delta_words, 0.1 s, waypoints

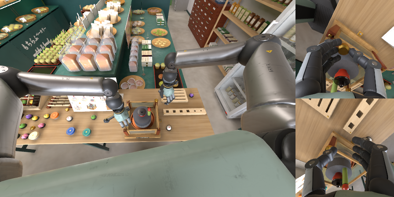R 126 598 392, 4 100 -1, 67 -4 -75, 37, tips 0 -28 145, 23 26 146, 0 27 147, -23 26 147. L -151 623 235, 2 100 -4, -52 5 85, 24, tips 0 19 144, 23 -16 145, 0 -23 147, -23 -16 146. Base. Camera 806, 0 84 55, 100 0 0

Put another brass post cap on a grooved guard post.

R right 0 ccw 1 open 1t500500500i500499500m500500500r500500500 L right 53 up 5 near 11 tipaway 0 close 15t500495499i500500500m500506498r500498500 B500500500
